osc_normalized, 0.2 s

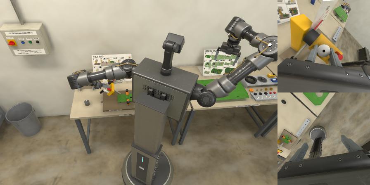R 409 -285 652, 0 0 -100, 0 -100 0, 110. L 175 557 209, 59 -62 -52, -51 -78 36, 38. Base. Camera -748 -230 1341, 63 32 -71, 47 -88 3

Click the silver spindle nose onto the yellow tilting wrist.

[0.000, 0.000, 0.000, 0.000, 0.000, 0.000, -1.00, 0.012, -0.014, -0.020, 0.000, 0.000, 0.000, 0.46, 0.000, 0.000, 0.000]
